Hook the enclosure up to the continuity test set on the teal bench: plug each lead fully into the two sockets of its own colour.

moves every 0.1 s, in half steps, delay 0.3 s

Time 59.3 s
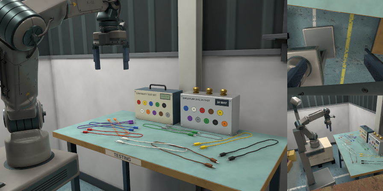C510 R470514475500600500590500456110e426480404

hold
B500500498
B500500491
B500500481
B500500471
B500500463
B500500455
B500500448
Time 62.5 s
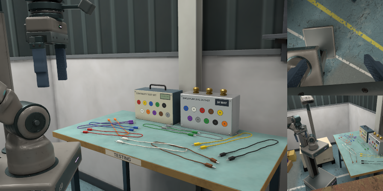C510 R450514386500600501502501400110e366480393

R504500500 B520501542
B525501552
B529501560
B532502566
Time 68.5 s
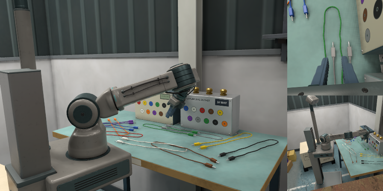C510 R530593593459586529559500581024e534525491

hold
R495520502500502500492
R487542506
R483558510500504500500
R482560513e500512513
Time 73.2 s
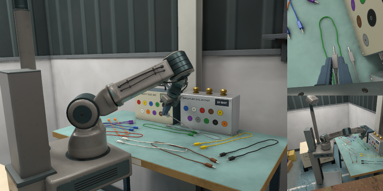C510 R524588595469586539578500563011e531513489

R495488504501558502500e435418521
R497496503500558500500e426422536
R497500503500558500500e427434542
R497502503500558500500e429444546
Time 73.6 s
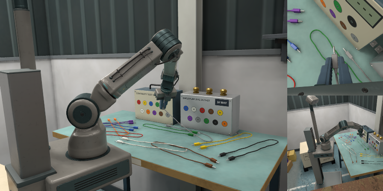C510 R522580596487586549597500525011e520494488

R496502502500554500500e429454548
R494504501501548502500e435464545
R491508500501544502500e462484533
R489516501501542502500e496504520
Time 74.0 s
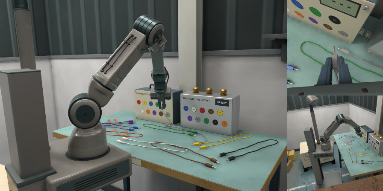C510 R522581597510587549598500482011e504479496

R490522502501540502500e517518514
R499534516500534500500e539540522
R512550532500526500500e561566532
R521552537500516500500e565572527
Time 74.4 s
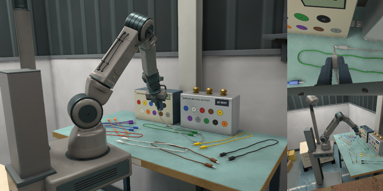C510 R520583597524587544587500451011e496475503

R522538529e553562515
R515520518e531538506
hold
hold
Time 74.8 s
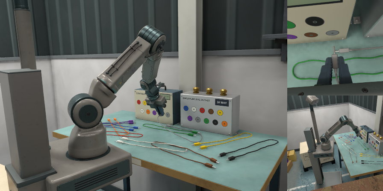C510 R522593603531587539578500438011e507487509

hold
R509502509e517518499
R517506519500498500500e528534498
R514506516e520526500
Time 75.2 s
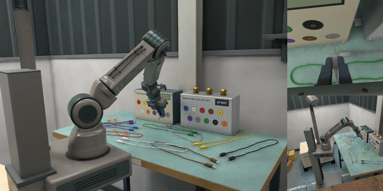C510 R523595605532586539578500438011e511492510

hold
R498498501
hold
hold
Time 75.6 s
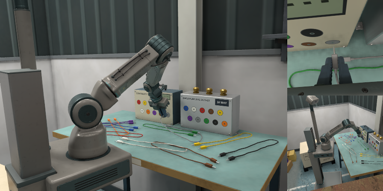C510 R526596608531586539579500438011e515497510

R500498500
R502498504e511512495
R506500508e518522496
R512506512501500502500e517526499
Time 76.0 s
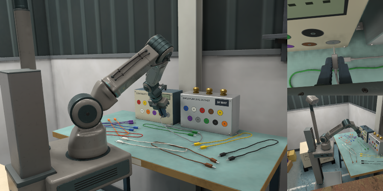C510 R525596608531586539579500438011e515497510

R512504512e515524500
R509500511e513522500
Re509512500
hold
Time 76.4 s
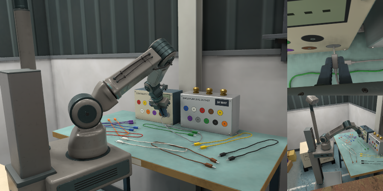C510 R527596610531587540579500438011e517501510

R503500503
hold
R504500505
R509500511
R517500519e510522507
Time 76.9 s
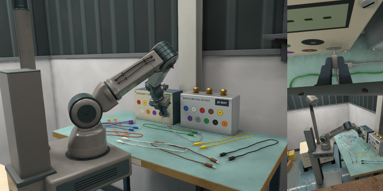C510 R527596611530587539579501439011e519504510

R521500521e513530505
R522500523e511528506
R522500523e507518506
hold
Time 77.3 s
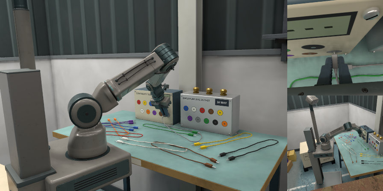C510 R528596612530587539579500438011e520506510

hold
R508500507
R502498499
R499498498
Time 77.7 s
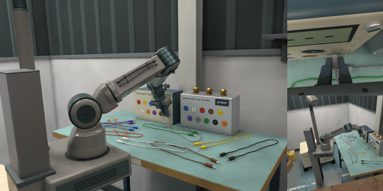C510 R529596613529588538579500438011e522509511

hold
hold
R502498499501500497510
R503498501501500497509
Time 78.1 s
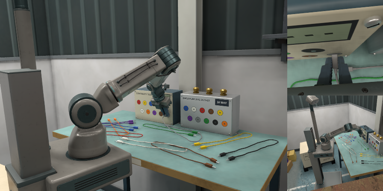C510 R529596613530587539579501439011e522508510

hold
hold
hold
hold
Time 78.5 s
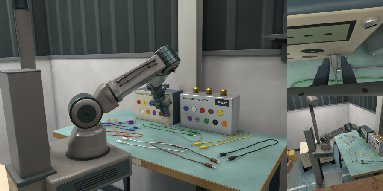C510 R530596613531586540579500438020e522508510

hold
R491478489
R480454476500500500504
R467434462
R453428451499502503500
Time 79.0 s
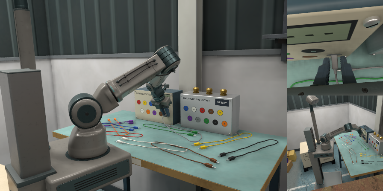C510 R529596613531586540579500438020e522508510

R442426441498504501500
R433426434500506500500
R429424431500506500500
R428424429498504501500
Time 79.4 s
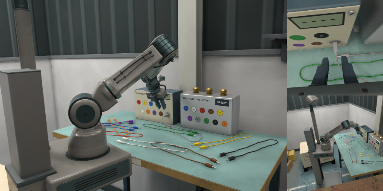C510 R521581604531586540578500438024e518497502

R428426429498504501500
R429428431498506501500
R433430434
R438436440498504501500e453466436
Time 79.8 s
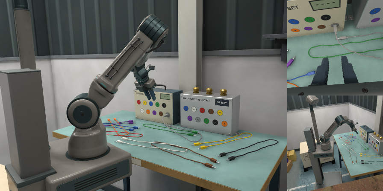C510 R507564588533586538576500435024e508481488

R453452455
R472468471501502502500
R485484487501502502500
R496494495
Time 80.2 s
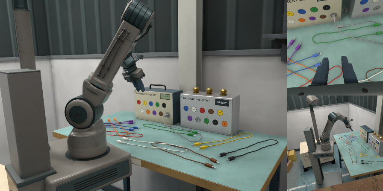C510 R493549574534586537574500432024e495469474

hold
hold
hold
R500496500500502500500
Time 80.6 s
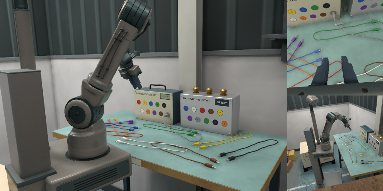C510 R490546572534586537573501432024e493468469

R502486504501504497500
R502470505505506496500
R501454506506510495500e464480492
R499442507508514494500e446472492
R492434512510516493500e434468495
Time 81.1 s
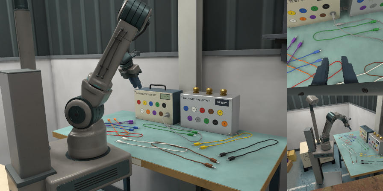C510 R491545572535586537572500431024e492468469

R488428517511516491500e426468501
R479426521511518491500e416468508
R466432527511518491500e406470516
R455442531511518491500e402474527
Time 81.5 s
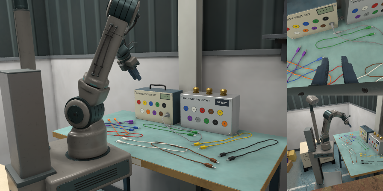C510 R490533574542582539565502424024e482462468

R448454539508516494500e402480540
R440472547506516495500e403488553
R436494553503514497500e409496566
R434516558500514500500e418504575
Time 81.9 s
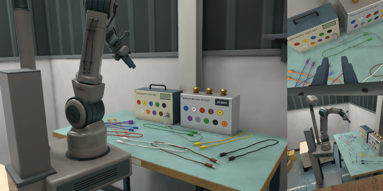C510 R483518579553575539554505416024e462456471

R436536562499514503500e428512583
R440554562496512506500e440520586
R445568558493510510500e454526587
R452578553492510510500e466528586
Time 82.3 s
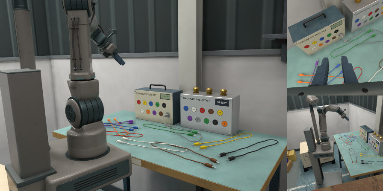C510 R469515590559573534544506411024e441455484

R459582545492510512500e478530582
R465582540492510512500e487532574
R470576531492510512500e495532566
R478566523493508514500e501528555
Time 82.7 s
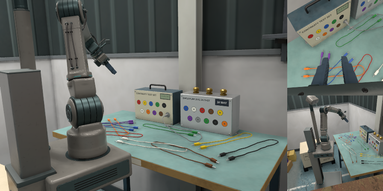C510 R456529602557578525536504407024e430460504

R484554518494506511500e502522543
R488540512497506508500e503516531
R492524506498504505500
R496510502
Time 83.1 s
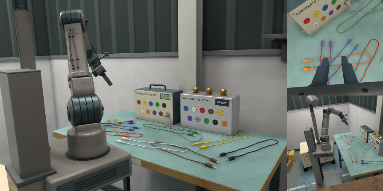C510 R450546610552584516528501404024e428467518

hold
hold
hold
R515518509
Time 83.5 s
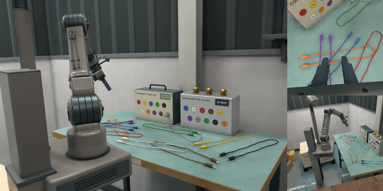C510 R448552612549587513525500403024e428470523

R530542517
R546568528
R553584535
R555596534500502500500
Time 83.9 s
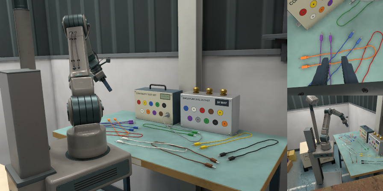C510 R450555613549586513525500403024e428470524

R553602531
R544602524
R534594517
R521576508
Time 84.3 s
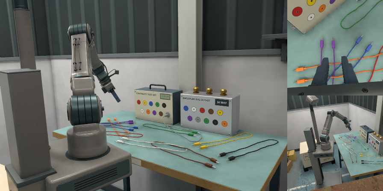C510 R461574620549587512524499403024e430478536

R512554503
R506528499
R502508499
hold
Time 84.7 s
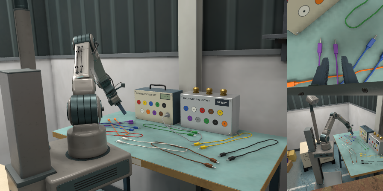C510 R467593624549586512524499403024e431489546

hold
hold
hold
R517518503
R536538506
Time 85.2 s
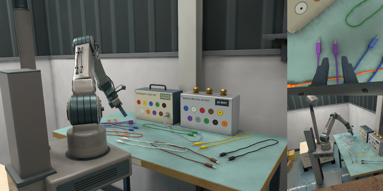C510 R468595624549586512525500403024e431491548

R547554507
R547558507500498500500
R536552506
R524542504
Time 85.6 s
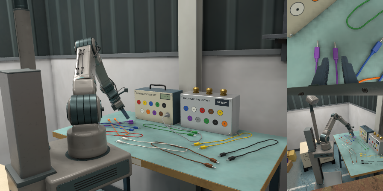C510 R472600625549586512525500403024e432494550

R512524501
R512524501500500500476
hold
R510524502
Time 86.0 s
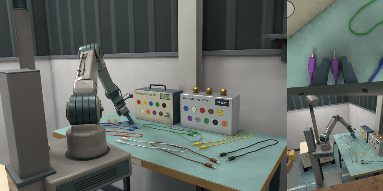C510 R478608626549586513525500403024e436500555

hold
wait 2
R505510502498500501510
R503500501498500501508
R498498501
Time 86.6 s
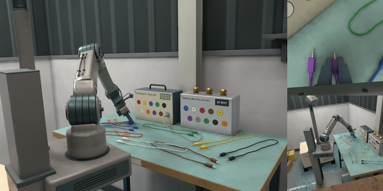C510 R478608626549586513525500403011e436500555

R497496499
R490496498
R486498498
R483502497
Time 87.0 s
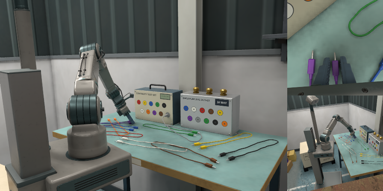C510 R479608626548587512525499403019e436500554

R488506497
R495504498
hold
hold
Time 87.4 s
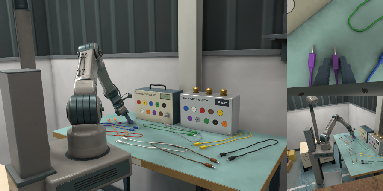C510 R476608626549587512525499403019e434499554

R499502498500500500481
hold
hold
hold
hold
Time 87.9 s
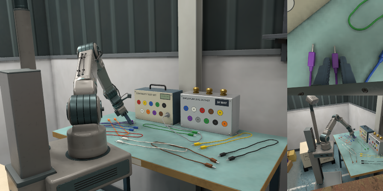C510 R475608625549586513525500403011e434500554

hold
R490480498
R482454495
R487428491501498502500
R499420487500494500500
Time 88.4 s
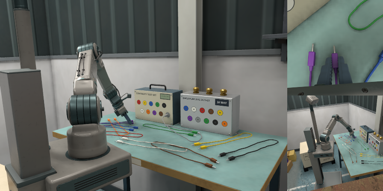C510 R475608625549586512525499403011e433499554

R514424487500492500500
R525432487500490500500
R537428485500480500500
R546424481500468500500
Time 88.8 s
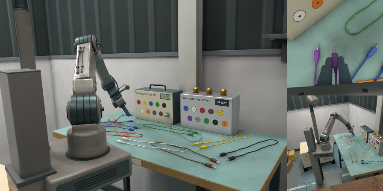C510 R473593623548587514528500404011e433490547

R546444481500458500500
R543474483500450500500
R545506484501448497500
R550528479505454496500
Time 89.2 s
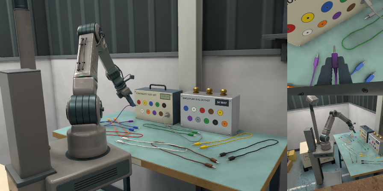C510 R482577620545587523546500411011e440479537

R548540480508468494500
R543546489507482492500
R545554506506492493500
R545558521505496496500
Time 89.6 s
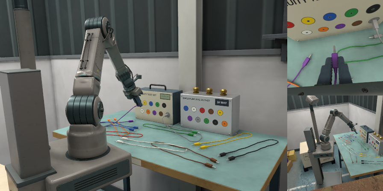C510 R492580616536585539574500433011e451473530

R538548526
R526532523
R512516512
hold
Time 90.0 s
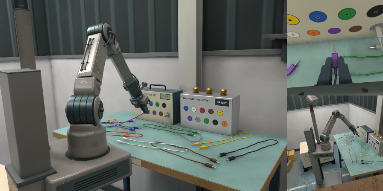C510 R502591618536582545578500438011e451479537

R500500500500498500500
hold
hold
R506496508
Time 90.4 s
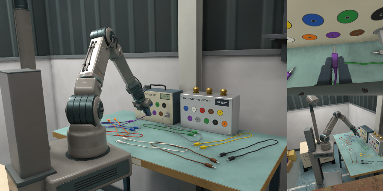C510 R504595621536582545578500438011e454483542

R513494514
R516496515
R513498514
R511500515
